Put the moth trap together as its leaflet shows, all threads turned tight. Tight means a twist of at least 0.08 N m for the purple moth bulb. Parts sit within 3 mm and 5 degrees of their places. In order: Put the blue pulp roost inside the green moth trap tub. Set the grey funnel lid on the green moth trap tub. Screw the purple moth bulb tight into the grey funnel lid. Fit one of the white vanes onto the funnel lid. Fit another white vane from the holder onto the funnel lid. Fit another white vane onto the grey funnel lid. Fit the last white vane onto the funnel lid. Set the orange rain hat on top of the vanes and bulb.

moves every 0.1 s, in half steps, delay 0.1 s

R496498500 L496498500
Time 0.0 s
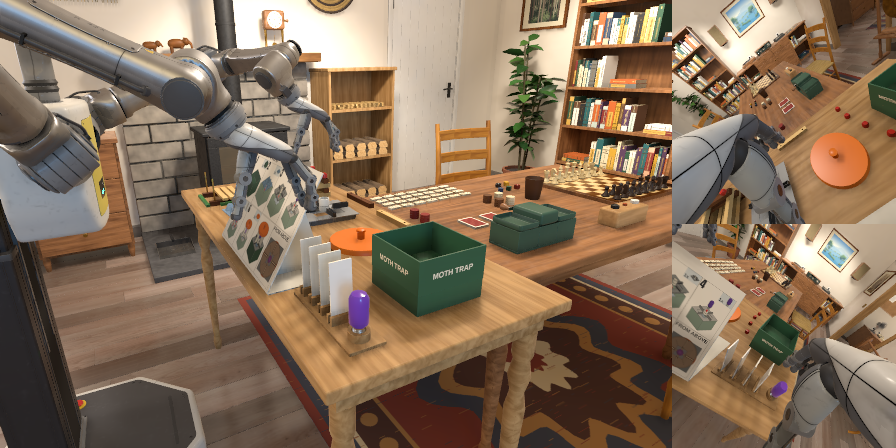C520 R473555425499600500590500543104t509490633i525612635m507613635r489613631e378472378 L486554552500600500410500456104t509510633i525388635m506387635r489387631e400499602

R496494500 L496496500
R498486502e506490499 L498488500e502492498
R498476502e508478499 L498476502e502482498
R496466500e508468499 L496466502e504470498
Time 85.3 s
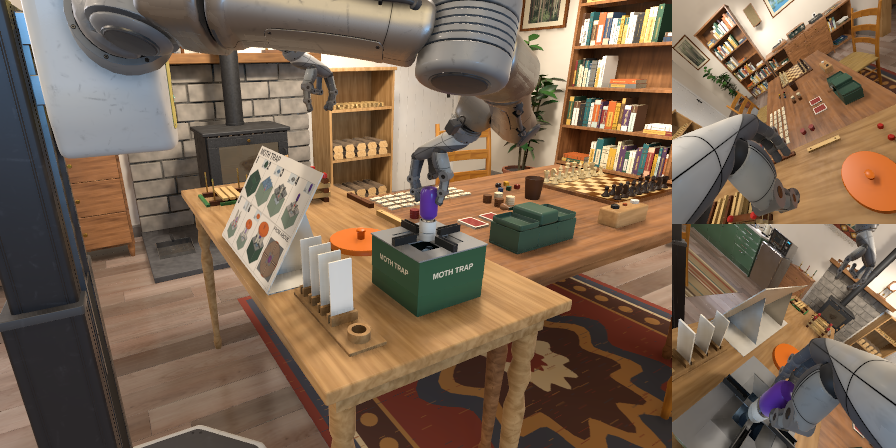C520 R549566473499600499455500589031t514524634i526571636m507572635r489546560e536491374 L489526565500600500424500435047t513481634i525418635m506418635r489456571e396459594

R500500498504566500500
R498500498504536500500
hold
hold
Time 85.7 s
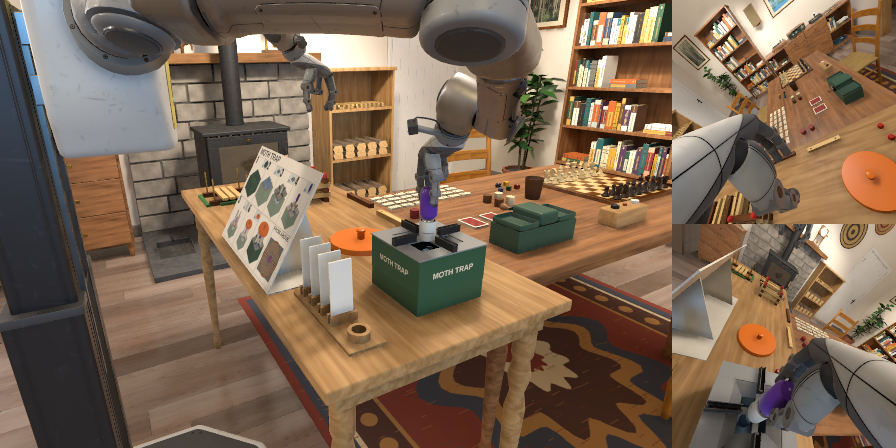C520 R549566473499600501494499600031t514524634i526571636m506572635r489546560e535484370 L489526565500600500424500435047t513481634i525418635m506418635r489456571e396459594

hold
Rt501508498i499494498m500497499
Rt500503500i500498500m500499500
Rt500499500i500501500m500501500
R500500498498496500500
R498500498498478498500t500499500i500501500m500501500
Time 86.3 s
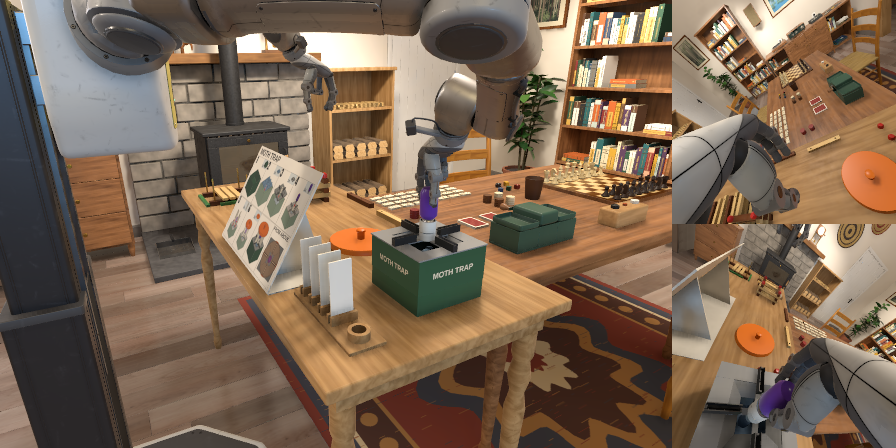C520 R549566473500600501494499600034t514523634i526572636m507573635r489546560e535485370 L489526565500600500424500435047t513481634i525418635m506418635r489456571e396459594

R498500498498454498500i500501500m500501500
R498500496498424500500t500497500i500503500m500503500
R498500496500400500500t499495500i500508500m500508500r500499503
R496498498500390500500t499496500i499509499r500498506
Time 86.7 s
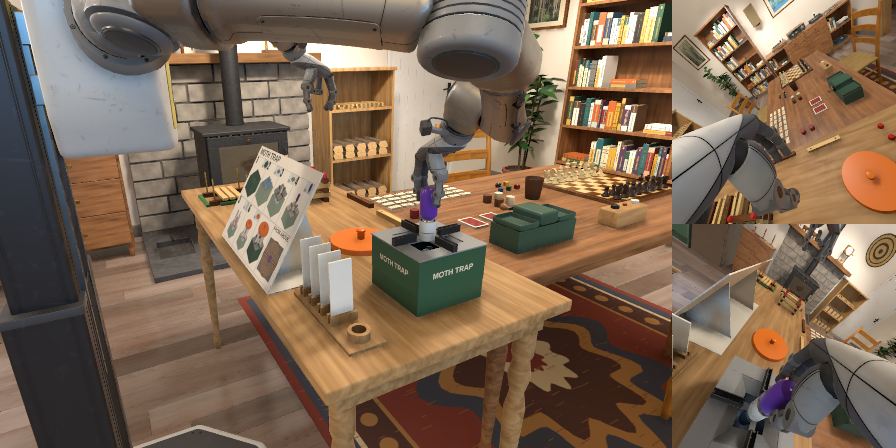C520 R549567472500600499455501589038t514521634i526575636m507575635r489546560e536493376 L489526565500600500424500435047t513481634i525418635m506418635r489456571e396459594

R496498500500388500500t500499500i499506500r500497507
R496496500498388500500t500502500i500502500r500498507
R496498498498388500500i500499500r500499505
R498496498498388498500
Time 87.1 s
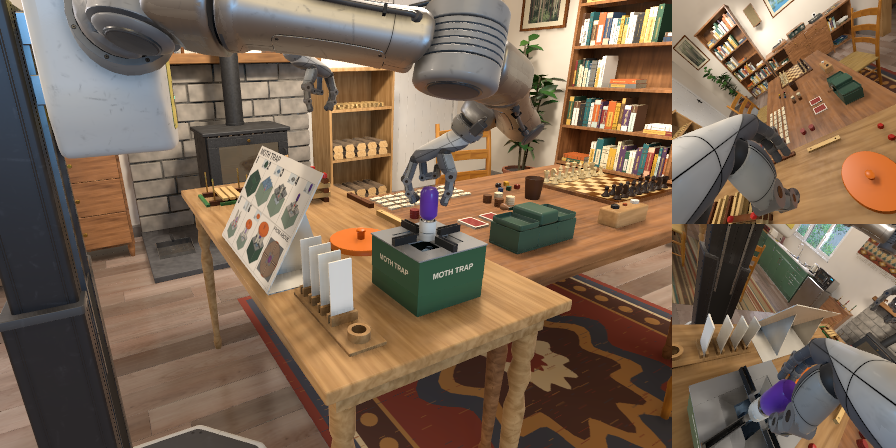C520 R548567472500600501404500530046t513519634i526582636m507581635r489543569e537496398 L489526565500600500424500435047t513481634i525418635m506418635r489456571e396459594

R500496496498388498500
R500496496496388496500r500500501
R500496496496386496500
R500496496498386496500
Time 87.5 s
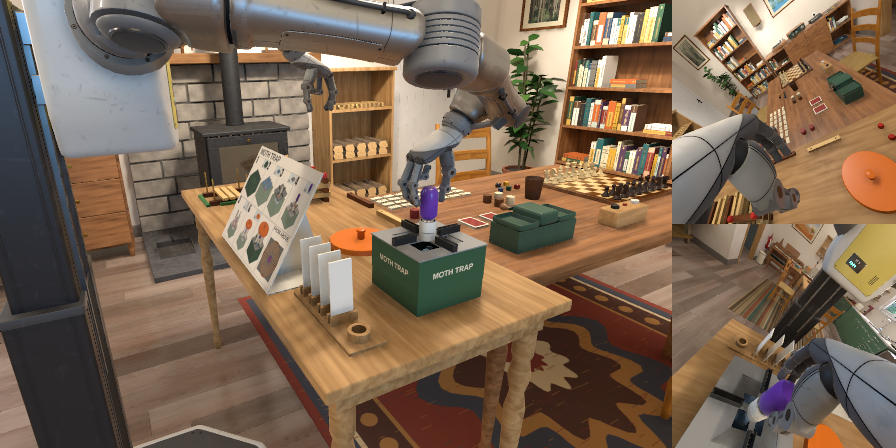C520 R548567472500600501412500452045t514520634i526581635m507582635r489543571e535491416 L489526565500600500424500435047t513481634i525418635m506418635r489456571e396459594

R500496496498388498500
R502498496498388498500
R504498498498388496500
R504496498498386496500e499444514
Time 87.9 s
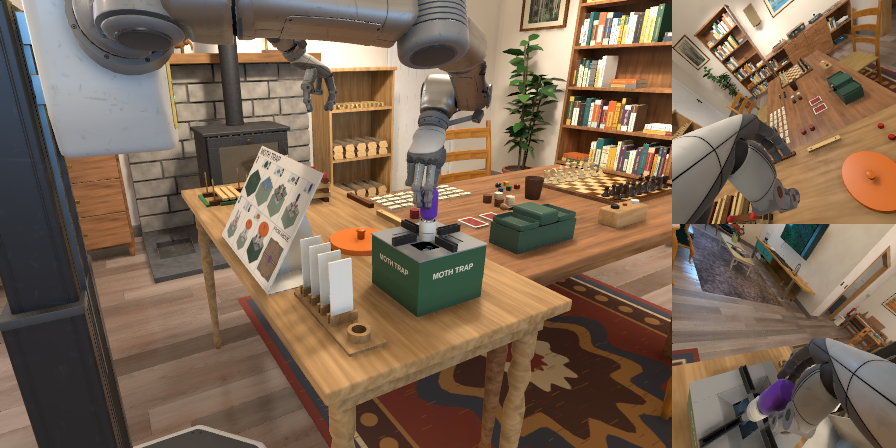C520 R548567472499600501464500407045t514520634i526581635m507582635r489543571e534485422 L489527565500600500424500435047t513481634i525418635m506418635r489456571e396459594

R502496498500386498500
R502496496500388498500
R502498496500390498500
R502498498500390500500
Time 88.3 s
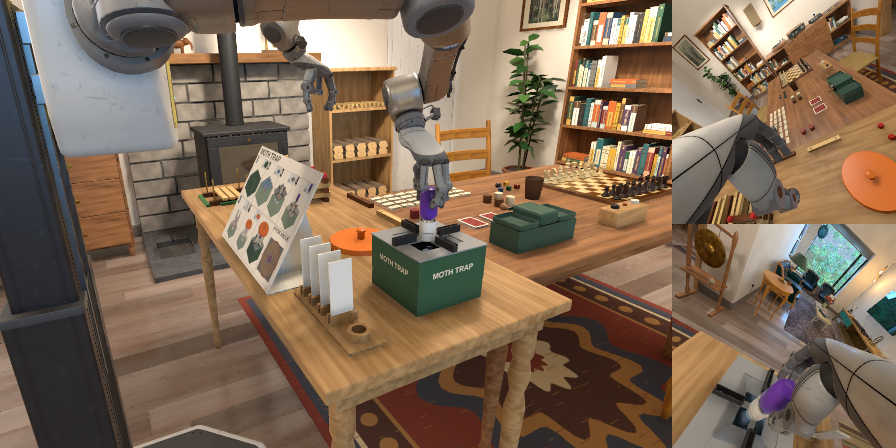C520 R549567472500600500544500410045t514520634i526581635m507582635r489543571e535474421 L489527565500600500424500435047t513481634i525418635m506418635r489456571e396459594

R500496500500388500500
R498496498500388500500
R498498498500390500500e503458440
R498498498502390500500
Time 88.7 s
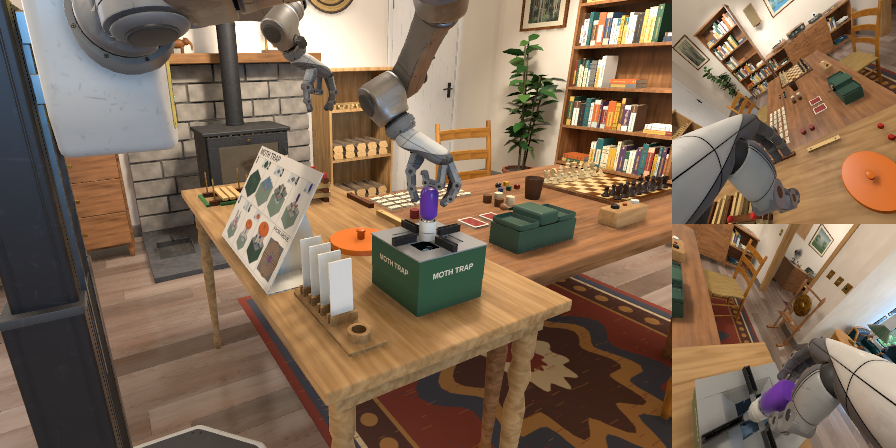C520 R549567472500600499598500479045t514520634i526581635m507582635r489543571e536461409 L489527565500600500424500435047t513481634i525418635m506418635r489456571e396459594

R498498498502392500500
R500496498502412500500
R500498496502436500500
R500498498502466502500
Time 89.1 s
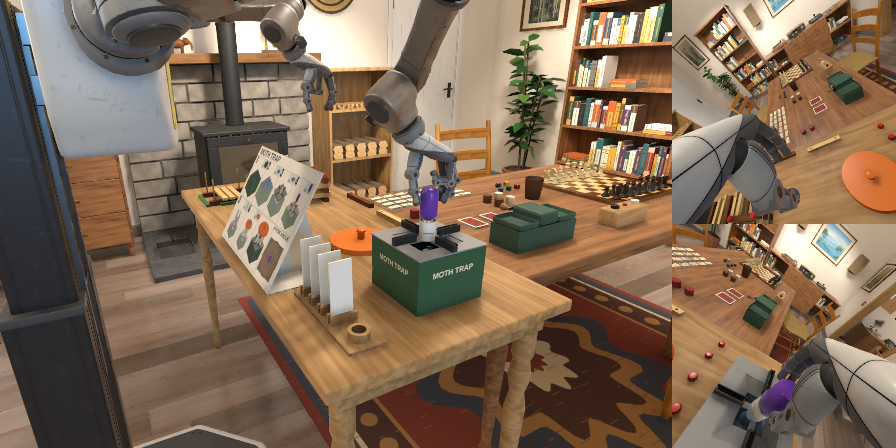C520 R549566472501600499588500547045t514520634i526581635m507582635r489543571e536456396 L489526565500600500424500435047t513481634i525418635m506418635r489456571e396459594

R500498498502488502500
hold
hold
Rt500502500i500498500m500498500
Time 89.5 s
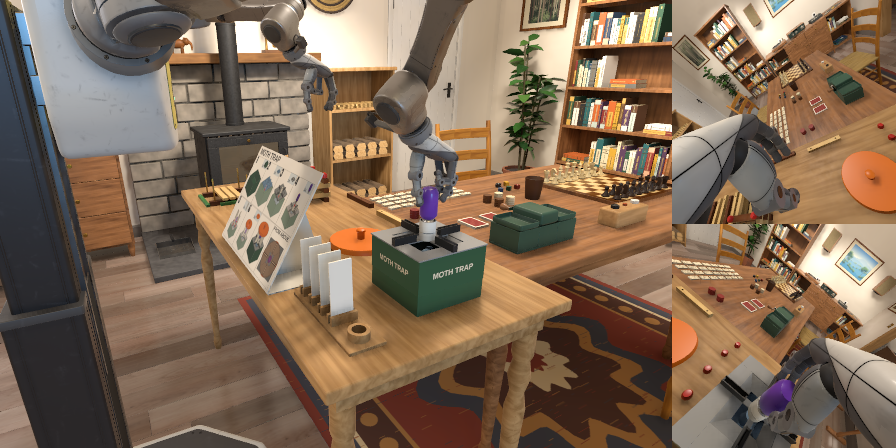C520 R549566472500600500583500556045t514520634i526581635m507582635r489543571e536456395 L489527565500600500424500435047t513481634i525418635m506418635r489456571e396459594

R498498498500500500500t501505500i500495500m500495500
Ri500495500
Rt501504500i500495500m500495500
Rt500499500i500495500m500495500
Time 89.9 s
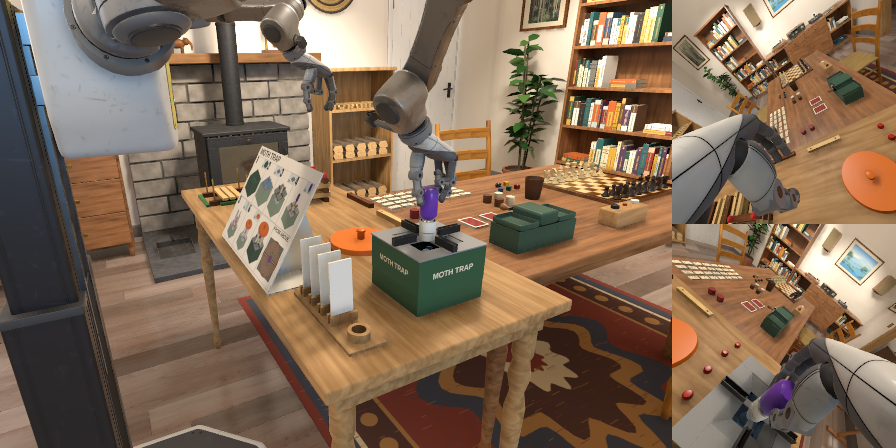C520 R549566472500600500583500556036t514524634i526576635m507576635r489543571e536456395 L489526565500600500424500435047t513481634i525418635m506418635r489456571e396459594

R500500498500504500500i500495500m500495500
R500500498500524500500i500495500m500495500
R498500496500548500500t500501500i500499500m500499500e503514534
R498500496500578500500t501507499i500499499m500499499
